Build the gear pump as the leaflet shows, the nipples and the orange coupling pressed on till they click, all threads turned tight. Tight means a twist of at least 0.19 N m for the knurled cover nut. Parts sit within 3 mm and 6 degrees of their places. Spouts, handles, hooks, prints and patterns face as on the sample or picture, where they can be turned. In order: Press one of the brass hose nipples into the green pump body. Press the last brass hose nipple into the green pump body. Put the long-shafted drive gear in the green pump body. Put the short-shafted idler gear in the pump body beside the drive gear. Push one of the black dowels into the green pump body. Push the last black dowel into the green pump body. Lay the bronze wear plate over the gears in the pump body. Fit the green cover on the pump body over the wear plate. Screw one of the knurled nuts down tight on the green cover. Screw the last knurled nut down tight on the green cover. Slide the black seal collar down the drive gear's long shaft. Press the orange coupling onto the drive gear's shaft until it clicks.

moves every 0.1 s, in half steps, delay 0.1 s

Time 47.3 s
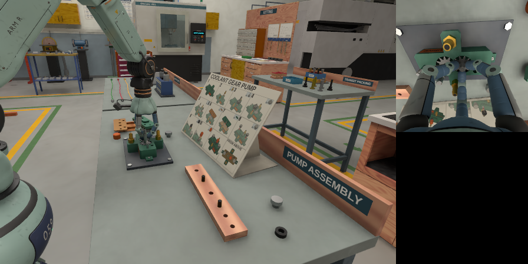C521 R452588451498600500523501597016t500483647i515509646m487507646e424462399

R500486500
R500470500i499500500
R498442499501500498500
R502420494501498496500
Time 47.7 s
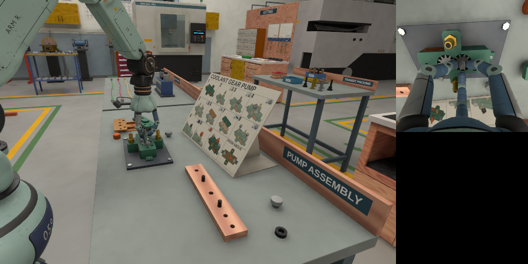C521 R452583451498600500523501597020t500482647i516509646m484509646e422459395

R521424473501496498500
R541442448501494498500
R558472428500490500500
R564494415500488500500
